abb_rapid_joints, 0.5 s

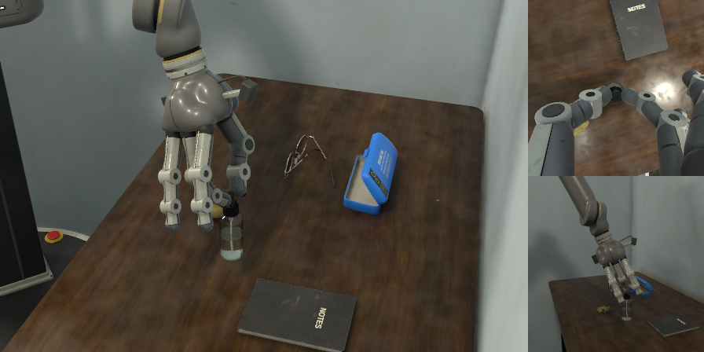R joints -54 44 -25 112 68 12 30, 585 304 853, 39 14 -91, 44 -90 5, 12, tips 0 -18 175, 30 94 176, 0 17 177, -30 97 176. Torso joints 781. Camera 1334 -64 1444, -72 41 -56, 49 87 1
MoveAbsJ [-53.7,43.5,-25.4,112.3,67.5,11.7,30.4], vmax, fine, tool0;
g_MoveTo 11.8;
Set_thumb [0.0,-18.0,175.0];
Set_index [30.3,94.4,176.0];
Set_middle [0.0,17.2,177.5];
Set_ring [-30.3,97.2,175.7];
Set_torso [780.7];

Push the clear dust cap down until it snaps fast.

MoveAbsJ [-54.1,43.6,-26.1,112.3,66.8,12.4,30.8], vmax, fine, tool0;
g_MoveTo 0.4;
Set_thumb [0.0,1.4,166.5];
Set_index [30.3,94.3,176.1];
Set_middle [0.0,-14.0,162.6];
Set_ring [-30.3,96.8,175.9];
